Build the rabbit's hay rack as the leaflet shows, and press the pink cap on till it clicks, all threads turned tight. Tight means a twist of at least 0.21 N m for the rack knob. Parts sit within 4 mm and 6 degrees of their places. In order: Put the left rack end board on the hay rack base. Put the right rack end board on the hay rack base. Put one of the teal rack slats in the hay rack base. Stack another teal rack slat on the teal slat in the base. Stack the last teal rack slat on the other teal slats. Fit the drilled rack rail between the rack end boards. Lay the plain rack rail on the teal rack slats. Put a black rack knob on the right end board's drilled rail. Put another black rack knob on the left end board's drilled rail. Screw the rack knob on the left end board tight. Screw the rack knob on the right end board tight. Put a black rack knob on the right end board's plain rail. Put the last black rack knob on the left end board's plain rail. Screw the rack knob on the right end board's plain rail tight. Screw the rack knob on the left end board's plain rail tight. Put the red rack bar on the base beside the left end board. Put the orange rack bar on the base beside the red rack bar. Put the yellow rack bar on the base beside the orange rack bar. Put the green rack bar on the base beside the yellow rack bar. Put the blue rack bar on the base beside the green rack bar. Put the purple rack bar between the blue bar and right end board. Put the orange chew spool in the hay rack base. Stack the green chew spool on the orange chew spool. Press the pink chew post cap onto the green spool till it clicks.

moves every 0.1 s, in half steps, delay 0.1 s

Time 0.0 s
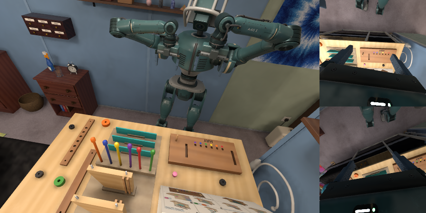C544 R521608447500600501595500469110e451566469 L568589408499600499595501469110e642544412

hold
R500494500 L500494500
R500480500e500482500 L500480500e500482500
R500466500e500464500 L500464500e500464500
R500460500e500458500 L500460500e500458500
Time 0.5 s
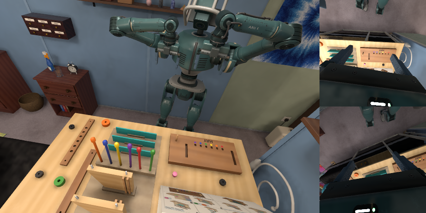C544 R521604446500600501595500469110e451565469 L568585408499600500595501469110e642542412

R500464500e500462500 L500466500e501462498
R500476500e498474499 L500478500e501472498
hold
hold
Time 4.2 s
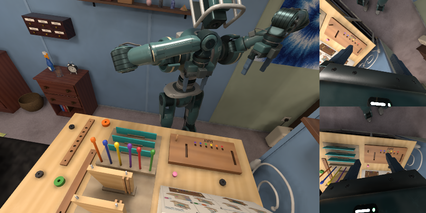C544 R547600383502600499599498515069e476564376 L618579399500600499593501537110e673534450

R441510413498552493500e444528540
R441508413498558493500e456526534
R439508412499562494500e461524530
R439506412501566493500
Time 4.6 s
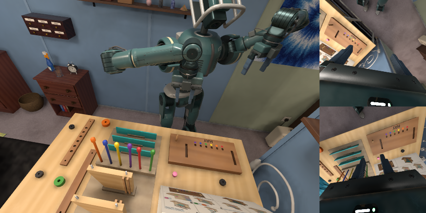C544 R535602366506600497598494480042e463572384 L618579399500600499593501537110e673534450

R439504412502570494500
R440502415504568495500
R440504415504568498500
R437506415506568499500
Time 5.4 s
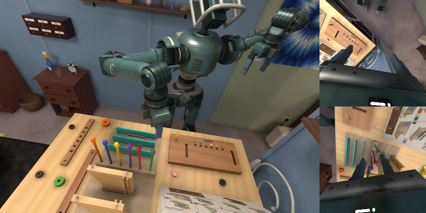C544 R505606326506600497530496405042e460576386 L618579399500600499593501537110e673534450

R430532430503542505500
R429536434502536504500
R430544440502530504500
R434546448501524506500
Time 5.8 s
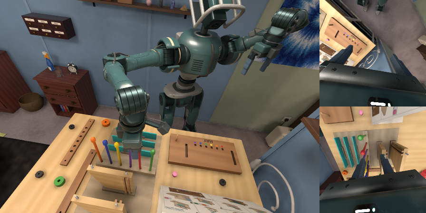C544 R489614311502600500499500400042e464576382 L618579399500600499593501537110e673534450

R443544456499520504500
R461532469499514502500
R476520481499508502500
R492508491
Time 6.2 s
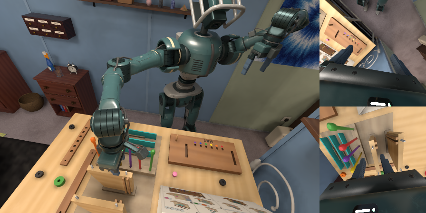C544 R478623304500600501485501401042e469578377 L618579399500600499593501537110e673534450

R498502496
hold
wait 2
R500508500
R500522500
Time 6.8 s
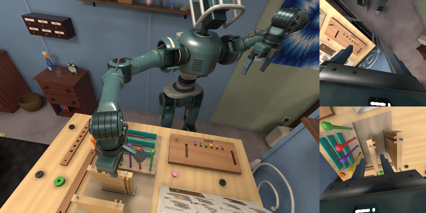C544 R477623303500600500485500401042e470578377 L618579399500600499593501537110e673534450

R503538500
R503550500
R502556501501498498500
R500552500
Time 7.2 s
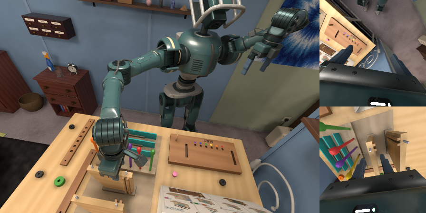C544 R477631303500600500485500401042e469581377 L618579399500600499593501537110e673534450

R501544498498500499500
R500538500
R500530500
R500522500
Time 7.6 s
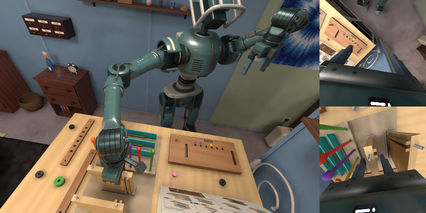C544 R477640303500600500486500401042e468584377 L618579399500600499593501537110e673534450

hold
R500502500
hold
hold
R500500500500500500460
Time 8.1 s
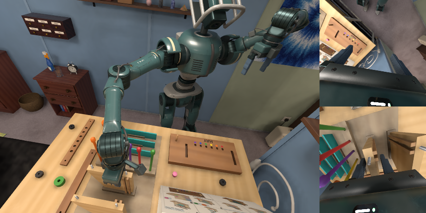C544 R477644303501600500486500401042e468585377 L618579399500600499593501537110e673534450

R500500500500500500460
R500500500500500500460
hold
hold
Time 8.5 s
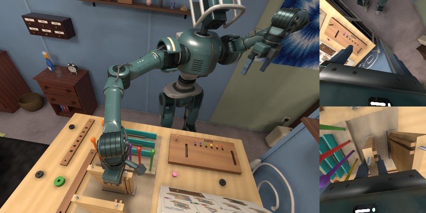C544 R477644303501600500486500401019e468585377 L618579399500600499593501537110e673534450

hold
R501494498
R501482498
R501464498
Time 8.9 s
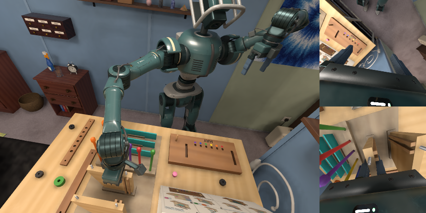C544 R477644303501600500485500401018e468585377 L618579399500600499593501537110e673534450

R503450500499498502500
R516440502496496502500
R533430503496492502500
R555428505496490502500
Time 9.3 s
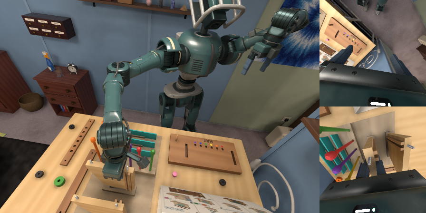C544 R480632303500600499488499401018e468582378 L618579399500600499593501537110e673534450

R575432505494490501500e509472495
R585442508494492501500e513472493
R591450510496492502500
R594460513497494500500
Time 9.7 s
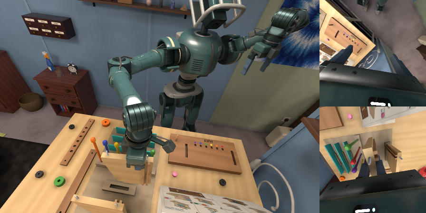C544 R497618304499600495495495400018e470576377 L618579399500600499593501537110e673534450

R600466515497494500500
R602472516
R603478517500496500500
R602488519500502500500
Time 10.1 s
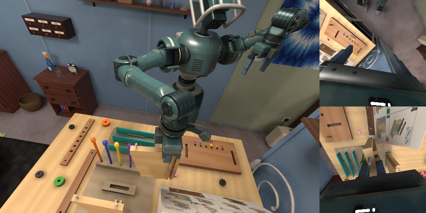C544 R519611308499600493499493400018e477573373 L618579399500600499593501537110e673534450

R605494519498510499500
R601498521500522497500
R604504523502536497500e556490480
R603510525502546497500e560488481
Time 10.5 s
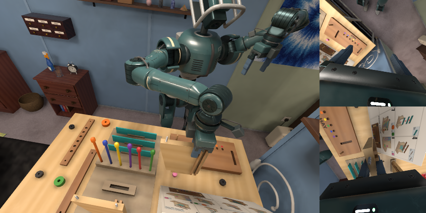C544 R542611312499600493486493401018e488571368 L618579399500600499593501537110e673534450

R600514525502554497500
R599518527502558497500
R597524528504560495500
R596528530505562497500
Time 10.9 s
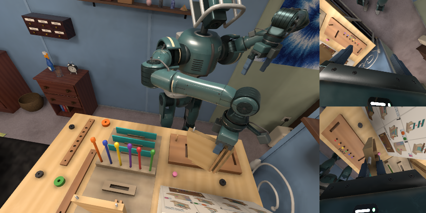C544 R564615318499600496447496415018e502570364 L618579399500600499593501537110e673534450

R596530530504566498500
R597534532504568498500
R591534533506566499500
R590538535507566498500
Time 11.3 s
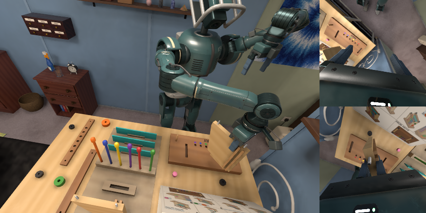C544 R585622325500600500413500451018e518572362 L618579399500600499593501537110e673534450

R591540536506564499500
R585538534507558501500
R580534535506552499500
R562526528504540501500
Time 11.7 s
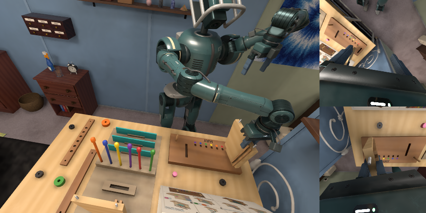C544 R605631333501600505400501496018e536577363 L618579399500600499593501537110e673534450

R541516519502526501500
R520508510500514500500
R508502503
hold
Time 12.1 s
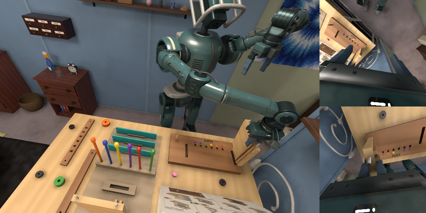C544 R613634336501600506401500513018e545579366 L618579399500600499593501537110e673534450

hold
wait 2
R500502500502498501500
R500508500
R501512498503498500500
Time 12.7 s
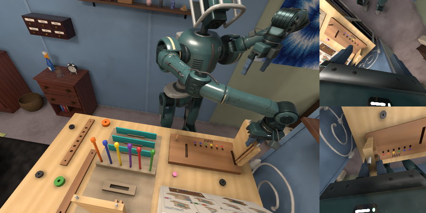C544 R613635336501600506401500513018e545579366 L618579399500600499593501537110e673534450

R501512498
R500506500502500501500
hold
R500498500
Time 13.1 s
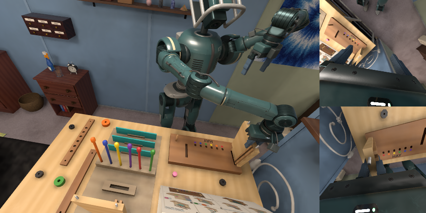C544 R613637336500600507401499512018e546581367 L618579399500600499593501537110e673534450

hold
R500500500
R501506498
R501512498
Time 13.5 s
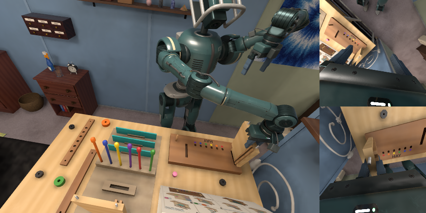C544 R613638336500600507401499512018e547581367 L618579399500600499593501537110e673534450

R501512496
R499506494497500500500
R502502501493500499500
R501500508490500500500
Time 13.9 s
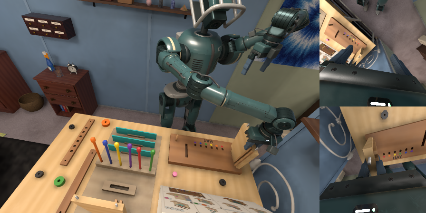C544 R614640336500600506401499512018e547582367 L618579399500600499593501537110e673534450

R501504511490500500500
R501506508493500499500
hold
R502500501
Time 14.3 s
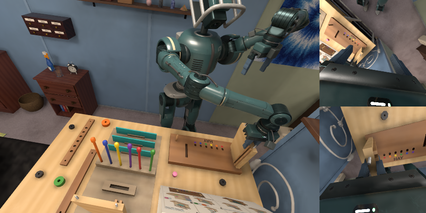C544 R614641338499600500401499512018e545581366 L618579399500600499593501537110e673534450

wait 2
R500500500
hold
R500504500
R502510501
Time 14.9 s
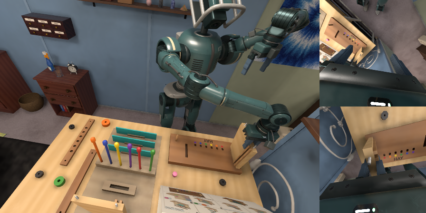C544 R614641338499600500401499512018e545582366 L618579399500600499593501537110e673534450

R502512501498498499500
R502510501
R500506500
hold
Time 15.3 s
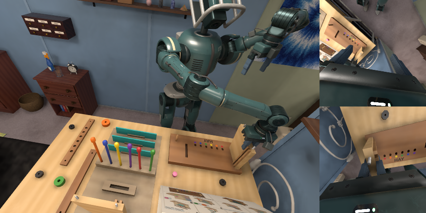C544 R614644338499600499401499512018e545583366 L618579399500600499593501537110e673534450

hold
R502502501500500500514
hold
hold
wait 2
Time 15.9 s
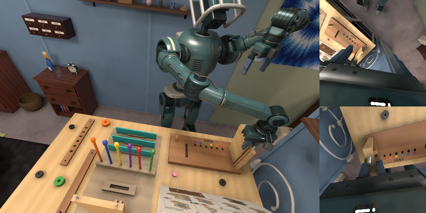C544 R614644338499600499401499512018e545583366 L618579399500600499593501537110e673534450

hold
hold
hold
hold
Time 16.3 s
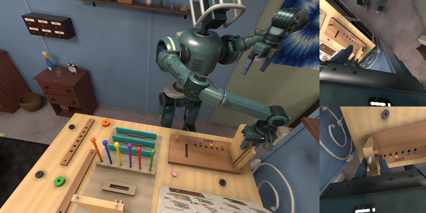C544 R614644338500600499401500511032e545583366 L618579399500600499593501537110e673534450

R500488500
R500472500
R500454500
R498444499
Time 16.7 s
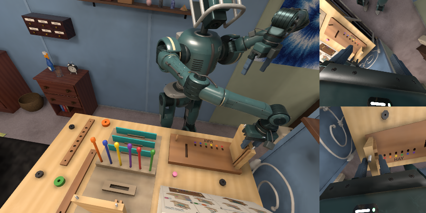C544 R614642338500600499401500511032e544581366 L618579399500600499593501537110e673534450

R493442499500494500500
R483444499500486500500
R458448495500480500500
R434454494500476503500
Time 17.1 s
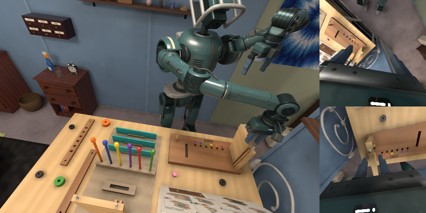C544 R612629338500600499400500506032e542575366 L618579399500600499593501537110e673534450

R415460492500474503500e416472487
R402468492500474500500
R396478490500476500500
R395482489502478501500
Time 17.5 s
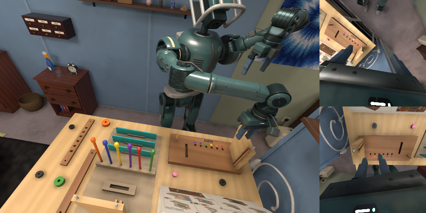C544 R594620336499600498401499487032e524570363 L618579399500600499593501537110e673534450

R395488489502480501500
R395490489502482501500
R395492489500482503500
R395494489500482503500
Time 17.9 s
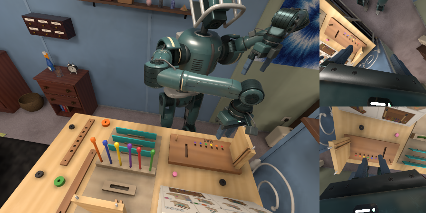C544 R573617334500600499404499473032e502570364 L618579399500600499593501537110e673534450

R394496486502484501500
R394496486500484500500
R393498487500484500500
R393498487502484501500e433506537
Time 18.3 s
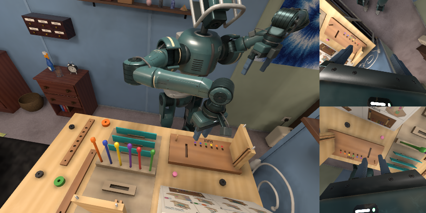C544 R547615330499600499409499459032e483572369 L618579399500600499593501537110e673534450

R393500487502484501500e435506541
R396500487500484500500
R396502487499486502500
R393504487500486503500
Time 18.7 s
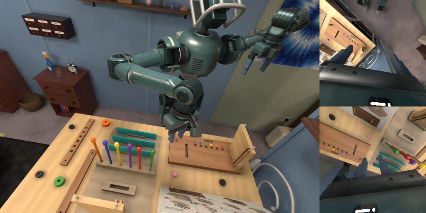C544 R523615328500600499415499448032e469574378 L618579399500600499593501537110e673534450

R393504487502486501500
R395502489500486500500
R393504487500486500500
R393504487500486500500
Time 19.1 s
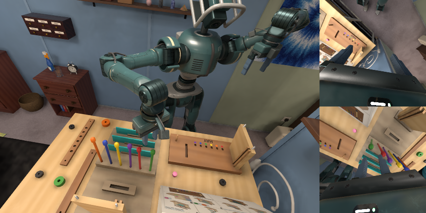C544 R499616325500600499421499439032e459578386 L618579399500600499593501537110e673534450

R393506487502486501500
R393506487502488501500
R393506487500488500500
R393506490499488502500
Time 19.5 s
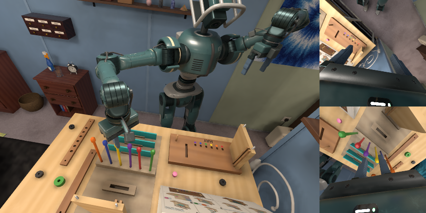C544 R476617322500600500427500431032e455580392 L618579399500600499593501537110e673534450

R393508490499488502500
R393508490500488500500
R402508489500488500500
R415508492499490502500
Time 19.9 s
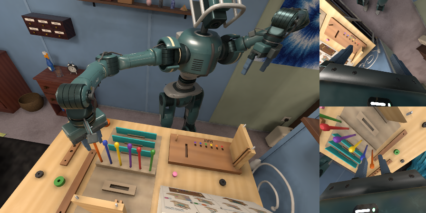C544 R454618320500600500433500426032e454580393 L618579399500600499593501537110e673534450

R441506494
R464504494
R484502498
hold
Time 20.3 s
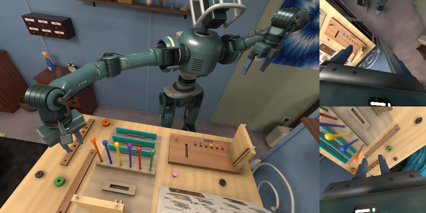C544 R437620318501600500437500422032e456580389 L618579399500600499593501537110e673534450

hold
hold
hold
B499499502
B495495509
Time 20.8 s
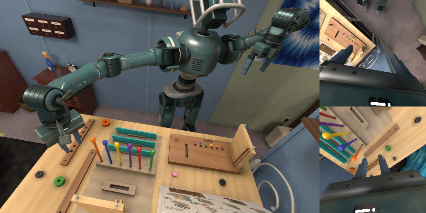C544 R437620318500600500437500422032e456580390 L618579399500600499593501537110e673534450

B490489518
R497500500 B485482528
B481477536
B478473543
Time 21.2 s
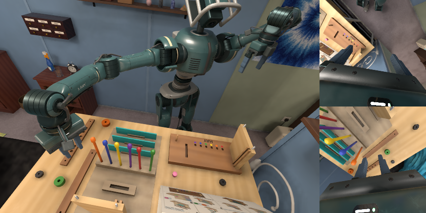C544 R439620314500600500441500419032e455580386 L616579404500600499591501542110e668534457

B476469549
B473466554
B472464557
B471463558
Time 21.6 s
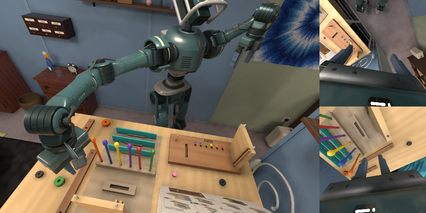C544 R449620300500600500456500410032e452580375 L607579419500600499583501556110e652534477

B471463558
B473466555
B475469551
B477472545
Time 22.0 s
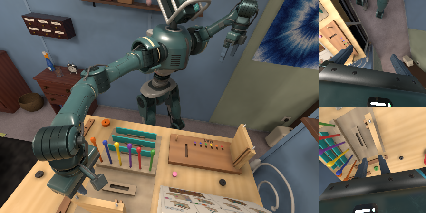C544 R461620287500600500472500404032e451580362 L596579432500600499571501570110e630534498

B480476538
B484480532
B488485524
B493492513
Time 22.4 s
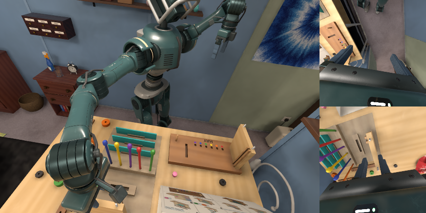C544 R469620281500600500482500402032e452580353 L588579439500600499564501577110e612534510

hold
hold
hold
hold
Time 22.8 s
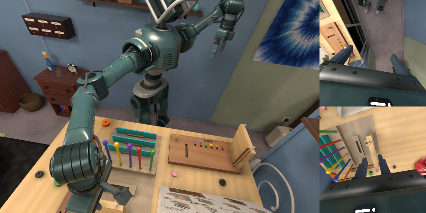C544 R471620280500600500485500401032e452580351 L587579441500600499562501579110e609534512

hold
R506508499
R512518497
R517522495
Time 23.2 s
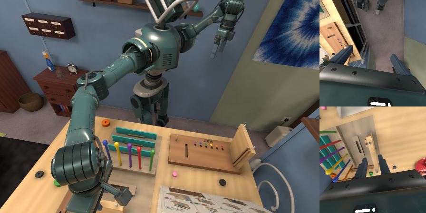C544 R472621279500600500485500401032e452580351 L587579441500600499562501579110e609534512

R515520497
hold
hold
R500500500
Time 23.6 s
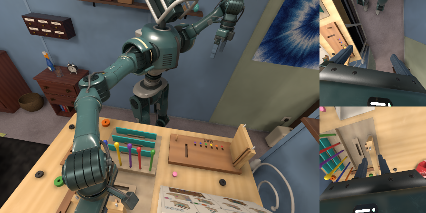C544 R474625279500600500485500401032e453581350 L587579440500600499562501579110e609534512

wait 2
R499508502500498500510
R499520502
R499536502
R499548502502500501500
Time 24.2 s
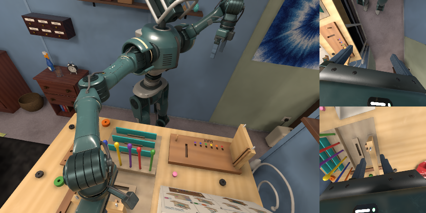C544 R474626279500600500486500401041e453581350 L587579441500600499562501579110e609534512

R499550502
R499550502
R499542502
R498536499
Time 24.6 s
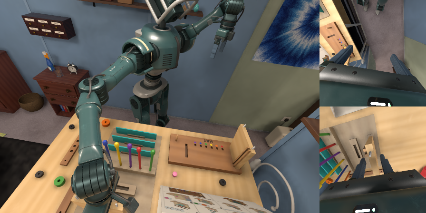C544 R474638279500600501486501401042e452584351 L587579440500600499562501579110e609534512

R500526500
R500520500
hold
R500502500
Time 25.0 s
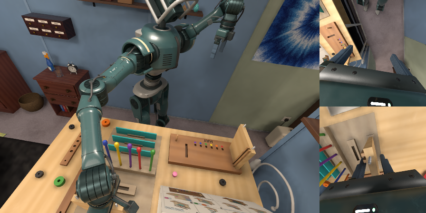C544 R474644280500600501486501401042e452586351 L587579440500600499562501579110e609534512

hold
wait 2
R500500500500500500460
R500500500500500500460
R500500500500500500461
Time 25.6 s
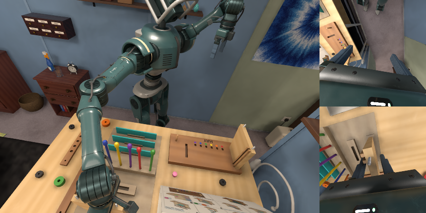C544 R474644279500600501486500401039e452586351 L587579441500600499562501579110e609534512

hold
hold
hold
R500492500
